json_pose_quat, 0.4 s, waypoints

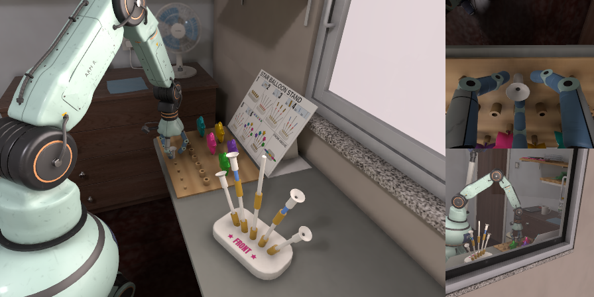R 440 148 35, 0 0 -100, 87 49 1, 38, tips 0 -26 147, 24 14 146, -23 14 146. Base. Camera -148 -546 652, 66 51 -56, 62 -78 3
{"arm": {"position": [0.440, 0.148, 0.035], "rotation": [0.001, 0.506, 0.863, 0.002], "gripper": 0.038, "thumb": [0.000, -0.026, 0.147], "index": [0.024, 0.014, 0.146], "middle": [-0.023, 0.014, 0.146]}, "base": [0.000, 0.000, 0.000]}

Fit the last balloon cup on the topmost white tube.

{"arm": {"gripper": 0.024, "thumb": [0.000, -0.018, 0.147], "index": [0.018, 0.010, 0.146], "middle": [-0.018, 0.011, 0.146]}}
